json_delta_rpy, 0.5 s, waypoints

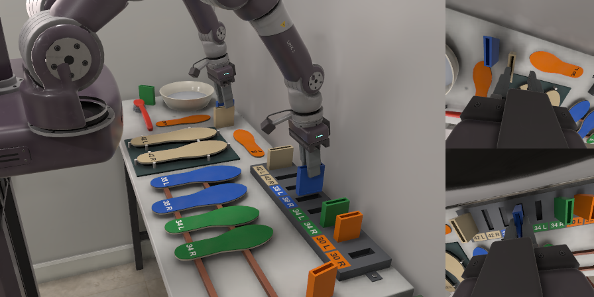R 554 -113 100, 17 -1 -98, 0 -100 1, 15. L 515 359 98, 20 1 -98, 10 -100 0, 38. Base. Camera 75 -867 598, 30 84 -46, 94 -33 0

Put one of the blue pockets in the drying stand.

{"right": {"position": {"x": 0.4, "y": -0.4, "z": 0.1}, "grip": 0.12}, "left": {"position": {"x": -6.4, "y": 23.9, "z": -0.4}, "rotation": {"roll": 0.2, "pitch": 0.9, "yaw": 0.0}}}
